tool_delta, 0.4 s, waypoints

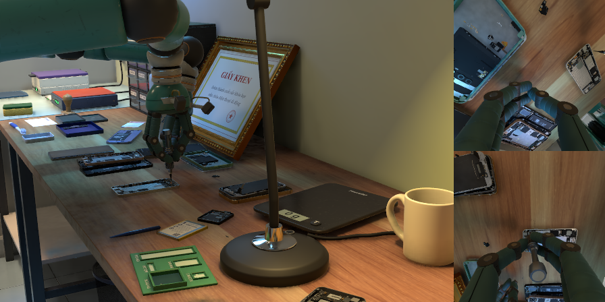R -121 317 1230, 1 100 0, -89 1 -45, 4, tips 0 -10 145, 12 10 146, -12 13 146. L -137 354 1381, -20 95 -23, -34 -29 -90, 0, tips 0 6 145, 12 -4 146, -12 -3 146. Base. Camera 391, -1 25 97, 100 2 0

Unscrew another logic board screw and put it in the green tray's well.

R501503500500500595496t500521489i500488495m500479490 L500500500t500498499i500502499m500502500 B500500500
